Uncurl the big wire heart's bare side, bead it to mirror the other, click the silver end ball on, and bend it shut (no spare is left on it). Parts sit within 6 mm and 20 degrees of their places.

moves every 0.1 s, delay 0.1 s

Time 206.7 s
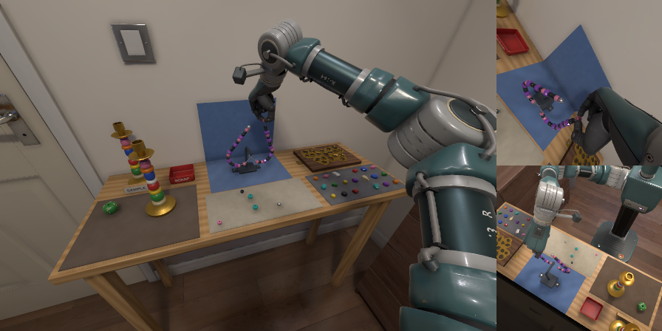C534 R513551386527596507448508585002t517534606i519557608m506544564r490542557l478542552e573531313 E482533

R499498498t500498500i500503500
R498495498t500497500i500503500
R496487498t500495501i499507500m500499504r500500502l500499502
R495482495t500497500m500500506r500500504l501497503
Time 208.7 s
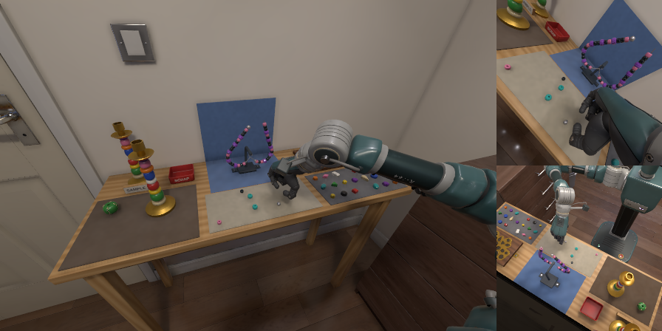C534 R525592348501600500447501585011t517528606i518566608m506543574r490540566l479539559e609556290 E482533

R499511499e503500496
hold
hold
hold
hold
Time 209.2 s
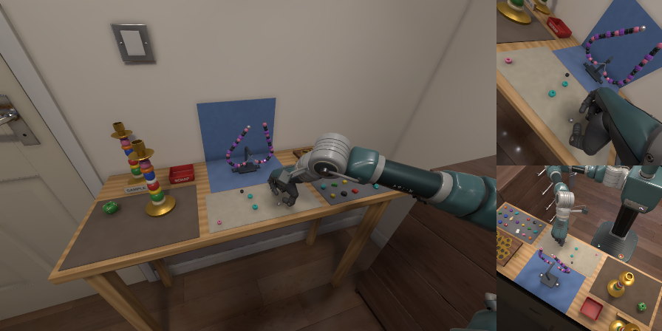C534 R525597348500600500447500585011t517528606i518566608m506543574r490540566l479539559e610557288 E482533

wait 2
R498507497
R497514496
R497515496
R498511498
R499507499
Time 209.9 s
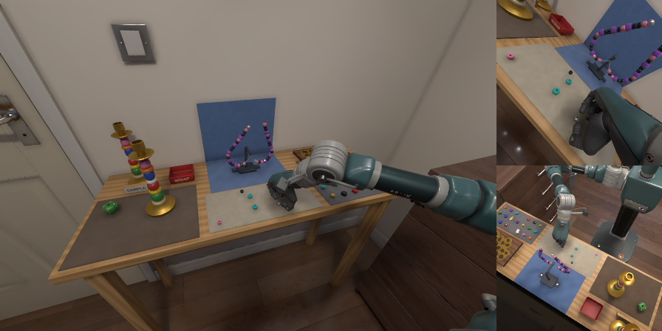C534 R524601348500600500447500585011t517528606i518566608m506543574r490540566l479539559e610558288 E482533

R500504499
hold
Ri500499500
hold
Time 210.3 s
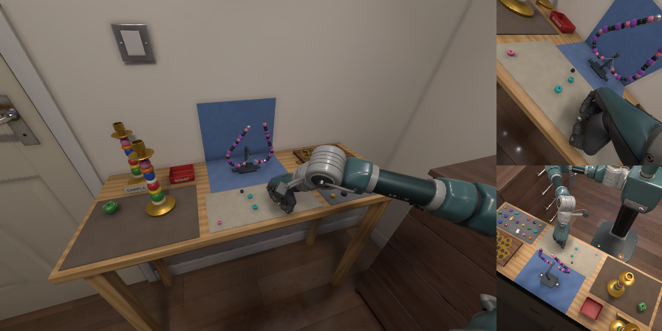C534 R524603348500600500447500585011t517528606i518565608m506543574r490540566l479539559e610558288 E482533

hold
Rt500505500i500495500
hold
Ri500495500
Rt500502500i501495500
Ri501495500
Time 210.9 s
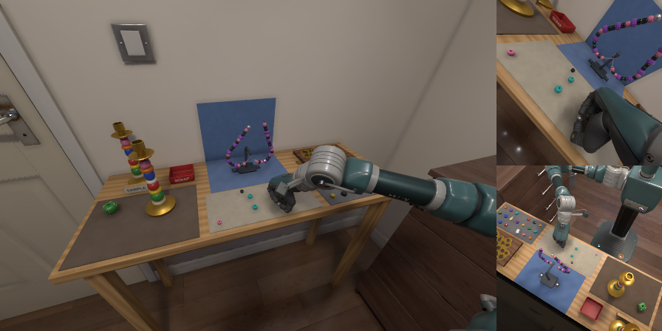C534 R524603348500600500447500585004t518533607i518560608m506543574r490540566l479539559e610558288 E482533

Rt500502500i501495500
Rt500499499i500499500
Rt500502498i500498499m500500499r500500499l500500499
Ri500498498m500500497r500500497l501500497
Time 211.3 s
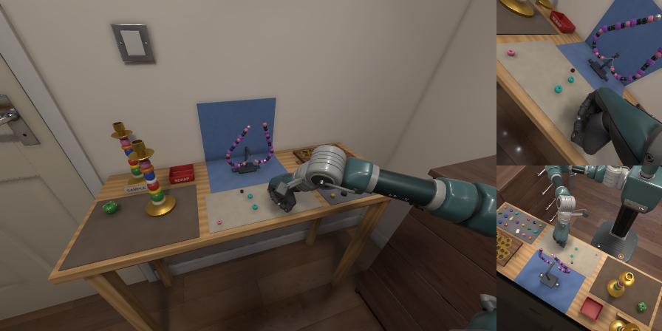C534 R524603348500600500447500585003t517533606i519557608m506543574r490540566l479539559e610558288 E482533

Rt501504498i501497498
R499497499t501503499m500500497r500500497
R499491499i500497499m500500497r500500497l500500498
R499480500m500500497l500500498
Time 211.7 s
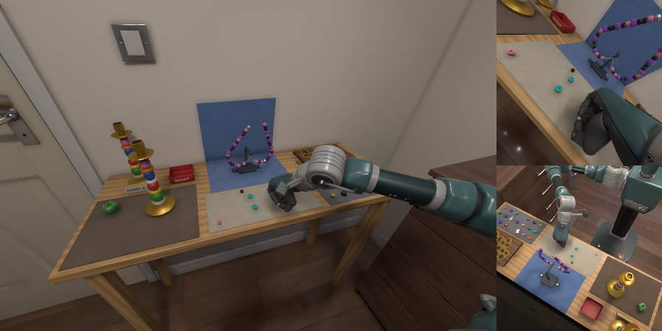C534 R524603348500600500447500585000t518535605i519556607m506544570r490540562l479539557e610558288 E482533

R499470500501500498500i500498500m500500497r500500497l500500498
R497460502501500496500t500501500i500499500r499501498l500501499
R496452505501500495500
R495447508501500495500t500502499i500498499r500501500e486477514
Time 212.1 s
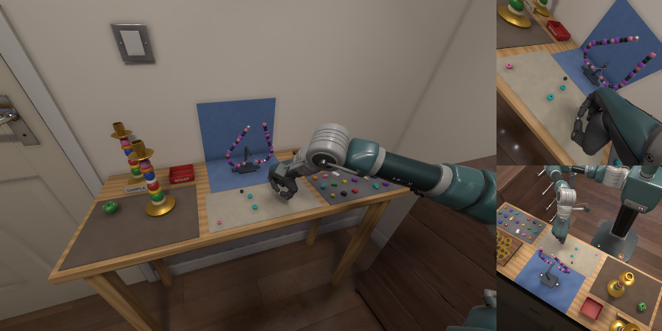C534 R523589348504600501447501585000t518535606i519556607m506544567r490541559l479540554e609555290 E482533

R495446509501500495500m500500501r500501501
R494446509502500495500
R494447509502500495500
R494447511501500495500
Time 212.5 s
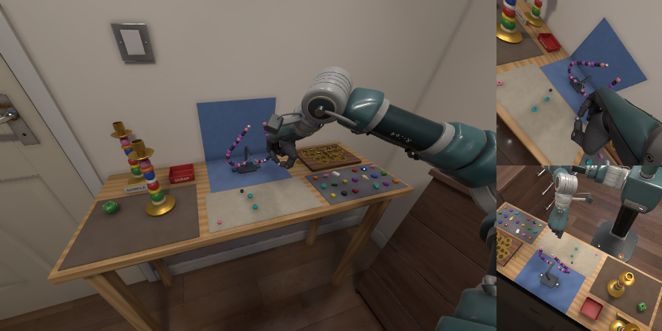C534 R522567352511599503447503585000t518535606i519556607m506544568r490541560l479540554e602545296 E482533

R493448514501500495500
R490455522502500495500
R488466532502500494500e468476516
R486479542502500494500e465481518
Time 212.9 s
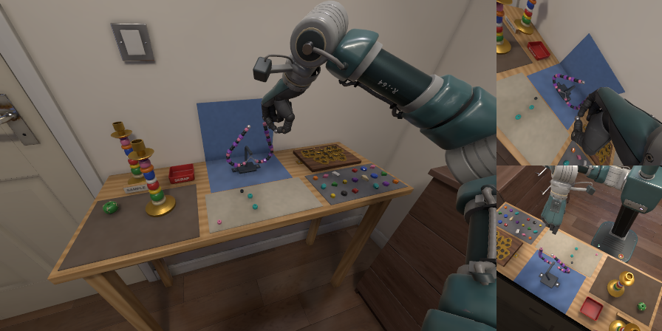C534 R519547360517598505447505585000t518535606i519556607m506544568r490542560l479540554e591535303 E482533

R484491548502500495500e463487519
R485501546502500495500i501497499
R488505538502500496500t500503499m500500499
R493506526502500497500i501496499r500500499l500500499
